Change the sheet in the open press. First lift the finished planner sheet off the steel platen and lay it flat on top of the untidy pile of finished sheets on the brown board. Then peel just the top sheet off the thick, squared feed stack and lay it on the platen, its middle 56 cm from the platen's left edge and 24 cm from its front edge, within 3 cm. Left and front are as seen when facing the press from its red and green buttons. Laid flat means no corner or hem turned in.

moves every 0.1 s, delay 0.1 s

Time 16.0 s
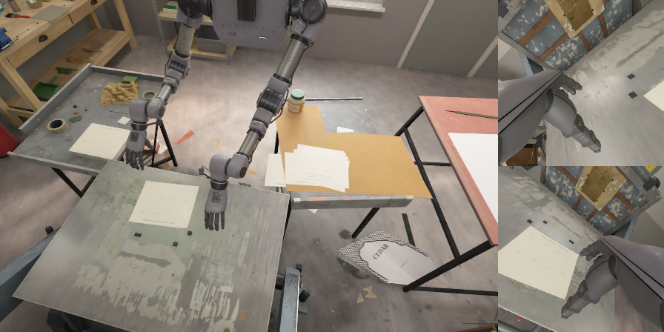C553 R386738443500600500477500403096t515488623i526605624m505606625r484606622l460602603e417689544 L467748378500600500523500597096t515512623i526395624m505394625r484394622l460398603e524676463

hold
R504496495500498500500t500503501i500497501m500496500r500496500l501497501 L512496495500498499500
R510490488501496500500t500507501i499493501m500493500r501493500l501495503 L532491487499494497500
R515485482501494500500t500510501i499490501m500490500r501491500l501493503 L547486482498491495500
R516483480501493500500t500510500i499490500m500490500r501490500l501495503 L552485482498490495500
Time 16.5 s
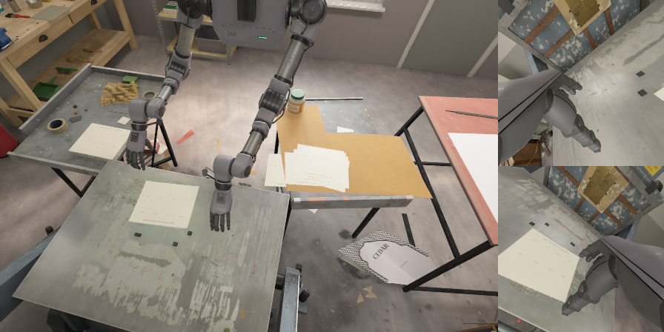C553 R390735439500600501482501402087t515495624i525597626m505599625r485599622l461597606e419690539 L479745374504600499516501599096t515512623i526395624m505394625r484394622l460398603e528679464

R514483481501493500500t500510500i499491500m500490500r501490500l501495502 L548483486498490496500
R514484480501493500500t500504500i500495500m500494500r501494500l501495502 L549481489498491495500
R515484481501493500500t500513500i500494500m500496500r501494500l502493502 L548479492498491495500
R515484481500493500500t500503500i500500499m500499500r500499500l501494502 L548478495498491495500
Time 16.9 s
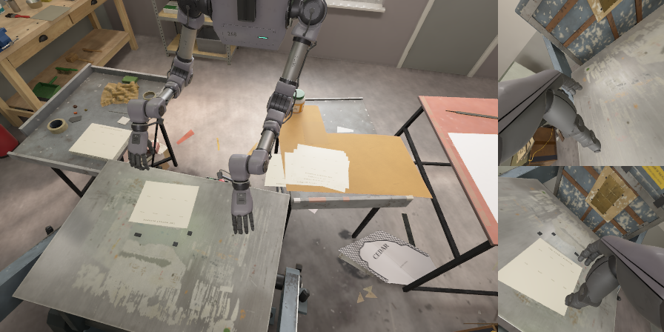C553 R395729432500600502491502400070t515504624i524589626m505590625r485590622l463591608e422691532 L496738370509600497504502600096t515512623i526395624m505394625r484394622l460398603e534682466

R515483481500493500500t500502500i500498500m500496500r500497500 L546478497498491496500
R514484481501493500500t500510500i500495500m500496500 L544477500498491496500
R515483480501493500500t501525497i499487500m500493499 L543475503498491496500
R515484481501493500500t500501500i500499500m500499500 L541473505498492496500
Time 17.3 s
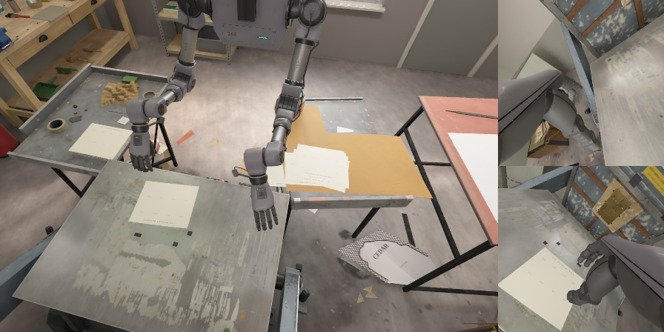C553 R402721424499600503502503400048t515520624i524581626m505584625r486586622l464586610e427692520 L518727369516599495490506599096t515512623i526395624m505394625r484394622l460398603e544687470

R515484481501493500500t500488500i500504500 L540473508498492496500
R516484480501493500500 L538472510498493496500
R515484481501493500500 L535472513498493496500
R515483481501493500500 L534472515497493496500
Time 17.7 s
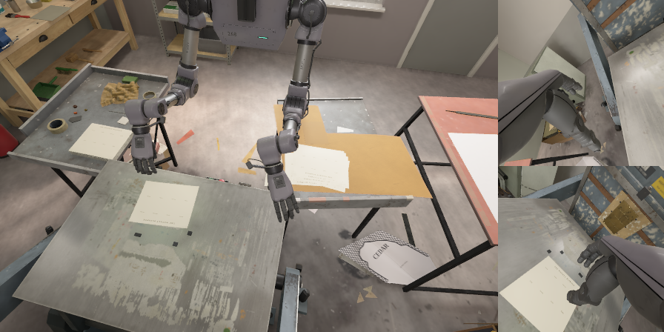C553 R408715416499600504512504401061t515509624i524585626m505585625r486586622l464586610e432691508 L534716374521598494480510597096t515512623i526395624m505394625r484394622l460398603e553690474

R514483481501493500500 L531472517497493497500
R515484480501494500500 L529472519498494497500
R515484480501494500500 L527470521498494497500
R515484481501493500500 L525471523497494498500
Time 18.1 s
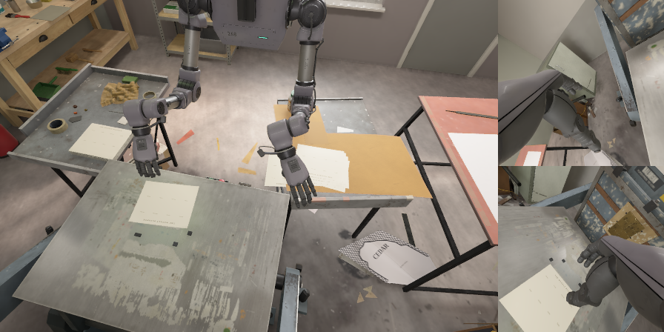C553 R414709409499600505521505402061t515508624i524585626m505585625r486586622l464586610e435689500 L545705380525596492473515595096t515512623i526395624m505394625r484394622l460398603e559691477

R514483481500493500500 L523472525497494498500
R515483481500493500500 L521473527497495498500
R516483480501493500500 L520472529497496498500
R515484481501493500500 L518473530497496498500
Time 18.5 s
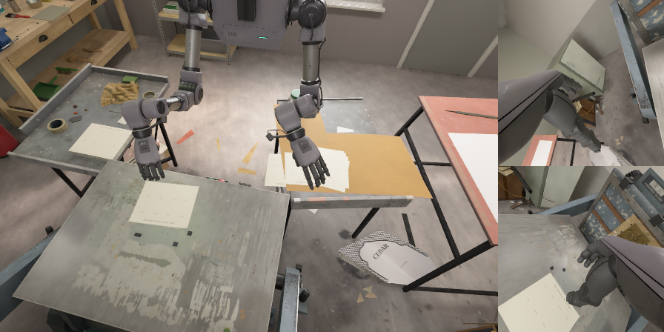C553 R420702401498600506530506405062t515508624i524585626m505585625r486586622l464586610e440685489 L554693391528595489466520592096t515512623i526395624m505394625r484394622l460398603e567692481

R511488485501495500500 L513480523
R505494493 L505491511500498499500
hold
hold
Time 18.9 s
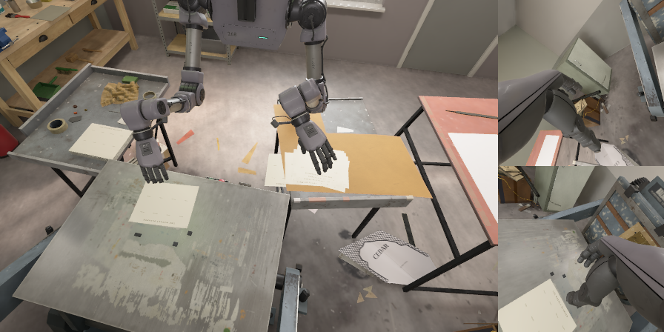C553 R424698396498600507536507407062t515508624i524585626m505585625r486586622l464586610e442680482 L558687399530595488463523590096t515512623i526395624m505394625r484394622l460398603e573692484

L500500500
hold
L500500500 B499499500
B494493498
B485483496
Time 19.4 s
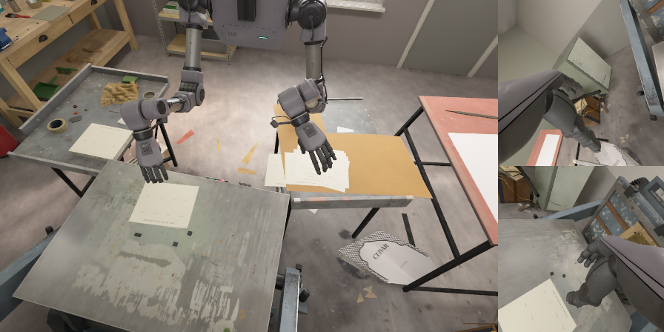C553 R424698397498600507536507407062t515508624i524585626m505585625r486586622l464586610e442680482 L558687399531595488463523590096t515512623i526395624m505394625r484394622l460398603e573692484

B474472493
B465463491
B459457489
B459456488
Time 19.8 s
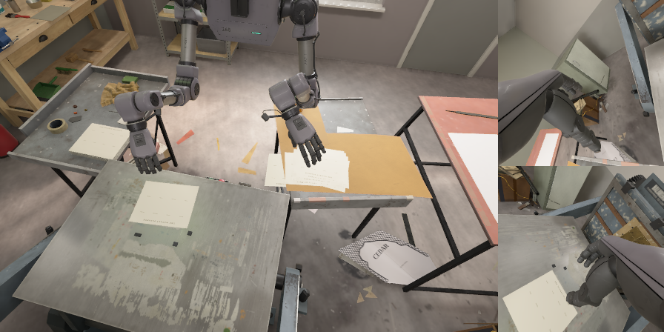C553 R411698412498600507534507406062t515508624i524585626m505585625r486586622l464586610e430680500 L546687412530595488465523591096t515512623i526395624m505394625r484394622l460398603e561692498

B460457489
B465462490
B473471493
B483481495
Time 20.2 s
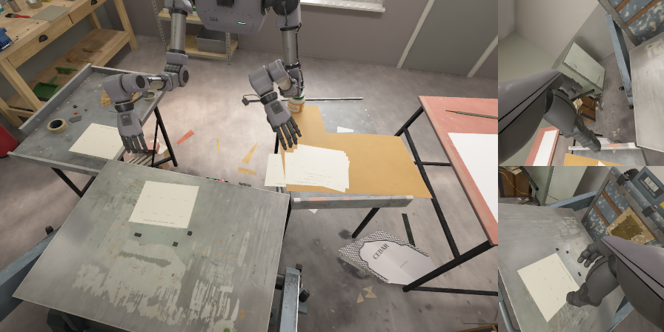C553 R396698433498600507531507405062t515508624i524585626m505585625r486586622l464586610e420680517 L531687428530595487467523592096t515512623i526395624m505394625r484394622l460398603e550692512

hold
hold
hold
hold
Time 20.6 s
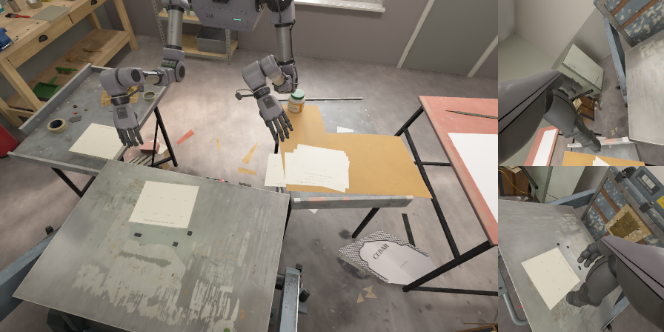C553 R392698438498600507530507405062t515508624i524585626m505585625r486586622l464586610e416680523 L526687433530594487468523592096t515512623i526395624m505394625r484394622l460398603e546692517

hold
hold
hold
R500503500 L500503500
R500507500e500507500 L500507500e500507500
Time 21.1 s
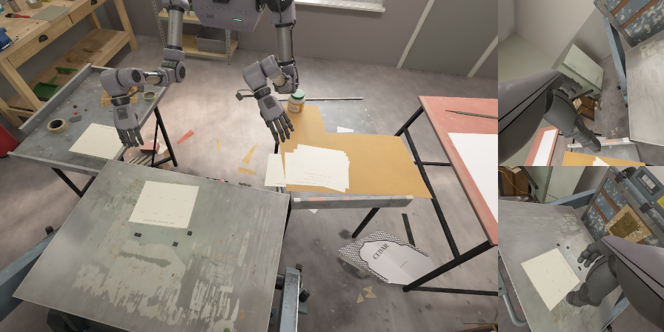C553 R392698439498600507530507405062t515508624i524585626m505585625r486586622l464586610e416680523 L526687433530595487468523592096t515512623i526395624m505394625r484394622l460398603e546692517

R500513500e500514500 L500513500e500514499
R500518500e500520499 L500518500e500520498
R500521500e500522500 L500521500e500522500
R500525500e500523501 L500525500e500523502
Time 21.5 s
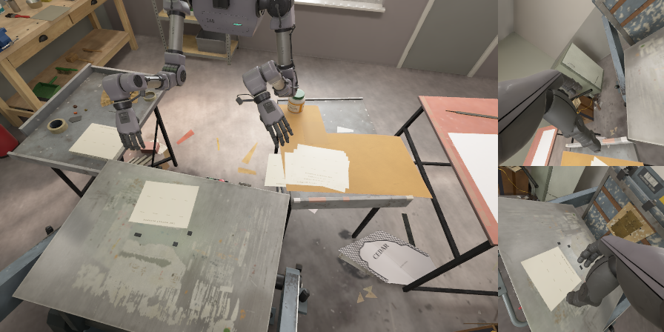C553 R392704438498600507530507405062t515508624i524585626m505585625r486586622l464586610e416685523 L526693433530595487468523592096t515512623i526395624m505394625r484394622l460398603e546697517

R500528500e500523502 L500528500e500523504
R500526500e500523502 L500526500e500523503
R500522501e500522501 L500522501e500522501
R500521500e500522500 L500521500e500522500
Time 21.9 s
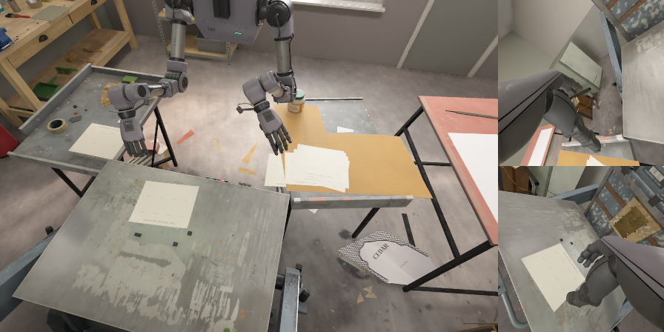C553 R392715439498600507530507405062t515508624i524585626m505585625r486586622l464586610e416695523 L527704433530595487468523592096t515512623i526395624m505394625r484394622l460398603e546706518

R500523500e500522500 L500522500e500522500
R500521500e500521500 L500520500e500521499
R500521500e500521500 L500521500e500521500
R500520500e500521500 L500521500e500521499
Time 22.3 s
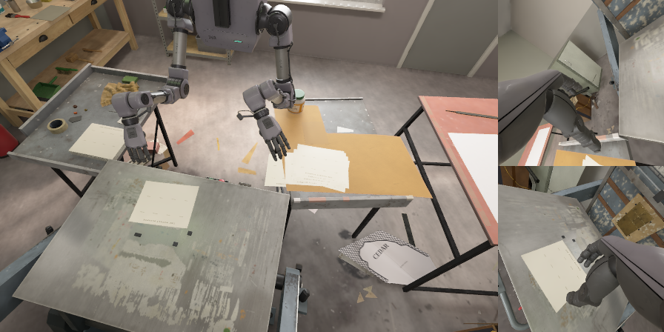C553 R392724439498600507530507405062t515508624i524585626m505585625r486586622l464586610e416704524 L526713433530595487468523592096t515512623i526395624m505394625r484394622l460398603e546715518

R500522500e500522500 L500522500e500522500
R500521500e500522499 L500521500e500522499
R500522500e500523500 L500522500e500523500
R500522500e500522500 L500522500e500522500
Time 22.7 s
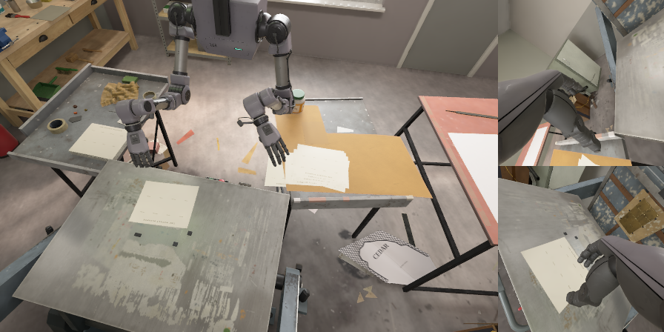C553 R392734439498600507530507405062t515508624i524585626m505585625r486586622l464586610e416715524 L526723433530595487468523592096t515512623i526395624m505394625r484394622l460398603e546726518

R500521500e500522500 L500521500e500522499
R500522500e500522500 L500522500e500522500
R500522500e500522500 L500522500e500522500
R500523500e500522500 L500523500e500522500
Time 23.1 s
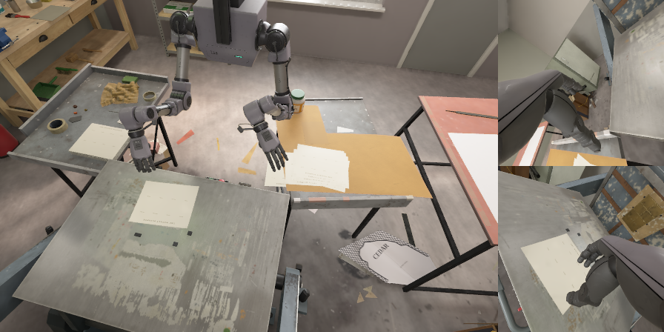C553 R392742439498600507530507405062t515508624i524585626m505585625r486586622l464586610e416722524 L526731433530595487468523592096t515512623i526395624m505394625r484394622l460398603e546733518

R500521500e500521500 L500521500e500522500
R500522500e500522500 L500522500e500522500
R500521500e500522500 L500521500e500522500
R500521500e500522500 L500521500e500522499
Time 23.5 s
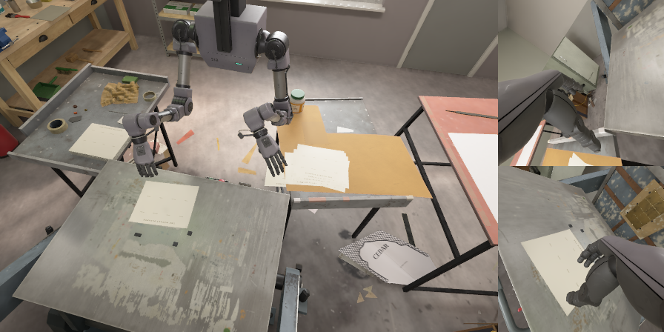C553 R392751439498600507530507405062t515508624i524585626m505585625r486586622l464586610e416731524 L526740433530595487468523592096t515512623i526395624m505394625r484394622l460398603e546742518

R500518500e500521499 L500518500e500521497
R500513500e499518498 L500513500e500518496
R500508500e500511498 L500508500e499512497
hold
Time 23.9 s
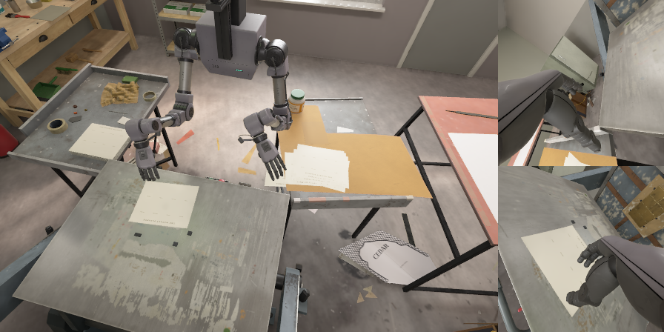C553 R392758439498600507530507405062t515508624i524585626m505585625r486586622l464586610e416740523 L526747433530595487468523592096t515512623i526395624m505394625r484394622l460398603e546752517

hold
R500503500
R500516500
R500529500 L500501500
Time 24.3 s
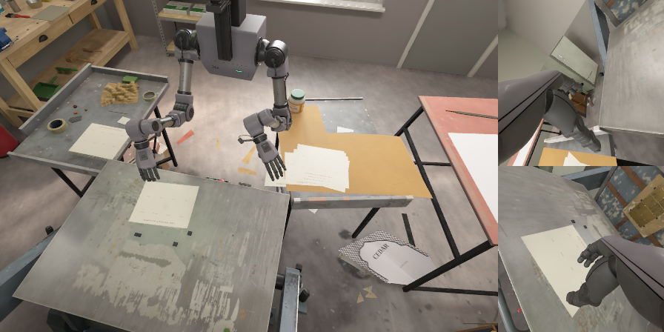C553 R392760438498600507530507405062t515508624i524585626m505585625r486586622l464586610e416741524 L526747433530595487468523592096t515512623i526395624m505394625r484394622l460398603e546752517

R500536500
R499537500
R499536500
R500535501
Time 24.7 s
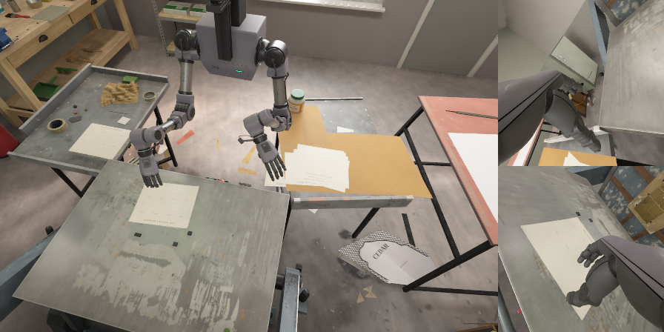C553 R392775438498600507530507405062t515508624i524585626m505585625r486586622l464586610e416744527 L526747433530595487468523592096t515512623i526395624m505394625r484394622l460398603e546752517

R501530501
R500521500
R500516500
R500511500
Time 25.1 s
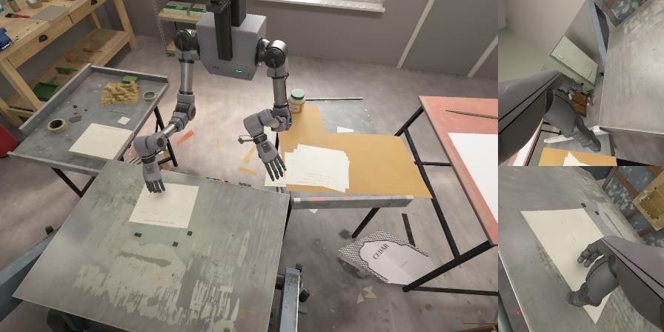C553 R392784439498600507530507405062t515508624i524585626m505585625r486586622l464586610e417745529 L526747433530595487468523592096t515512623i526395624m505394625r484394622l460398603e546752517

R500506500
Ri500501500
Rm500502500
Ri500502500
R501504503m500502501
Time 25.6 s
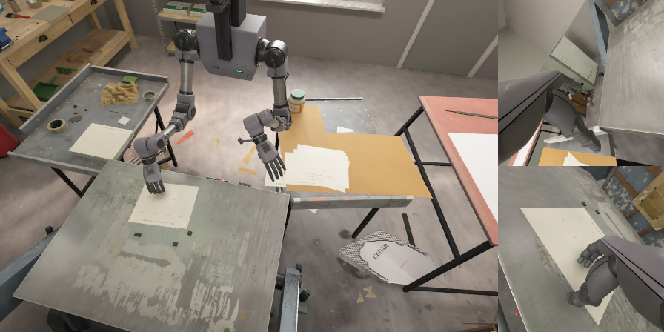C553 R392785438498600506530506405061t515508624i524584625m505585625r486586622l464586610e417745530 L526747433530595487468523592096t515512623i526395624m505394625r484394622l460398603e546752517

R504503512
R506503523m500502501
R508503531
R509503533501500500500
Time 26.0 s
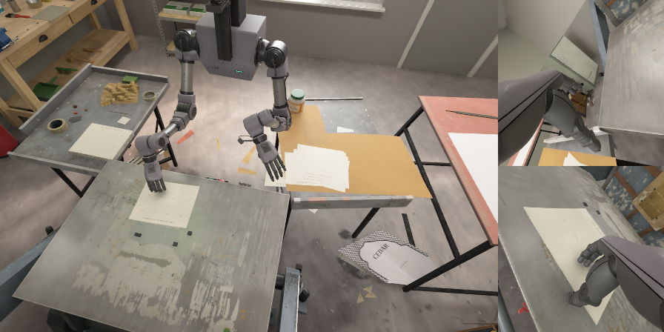C553 R393785442498600506530506405063t515508624i524586625m505587625r486586622l464586610e418747534 L526747433530595487468523592096t515512623i526395624m505394625r484394622l460398603e546752517

R509503533500500500500i500499500
R508504531498499499500m500499500
R505506524493499497500
R503508518488500495500
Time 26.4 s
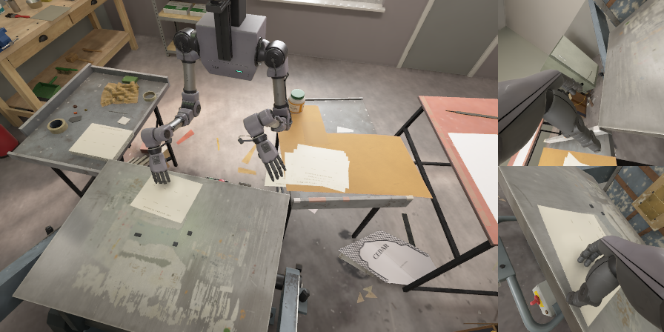C553 R396786456498600502531502405063t515508624i524585625m505587625r486586622l464586610e421753550 L526747433530595487468523592096t515512623i526395624m505394625r484394622l460398603e546752517

R502509515486500494500m500498501
R503509514485500494500
R503509514484500495500
R503510514484500495500
